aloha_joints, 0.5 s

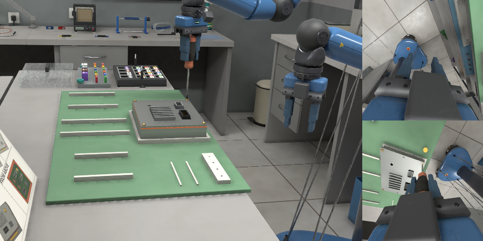R joints -13 33 77 0 -110 73, 606 -96 1062, 0 0 -100, -87 -50 0, 30. L joints 10 -4 111 0 -107 40, 400 270 968, 0 0 -100, 76 -65 0, 50. Torso joints 832. Base. Camera 924 1242 1342, -21 -92 -34, -98 20 5
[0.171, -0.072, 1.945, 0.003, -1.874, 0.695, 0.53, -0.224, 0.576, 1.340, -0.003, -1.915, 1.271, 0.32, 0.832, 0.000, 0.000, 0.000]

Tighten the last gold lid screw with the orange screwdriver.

[0.170, -0.069, 1.942, 0.003, -1.874, 0.696, 0.53, -0.225, 0.576, 1.324, -0.004, -1.903, 2.452, 0.01, 0.831, 0.000, 0.000, 0.000]
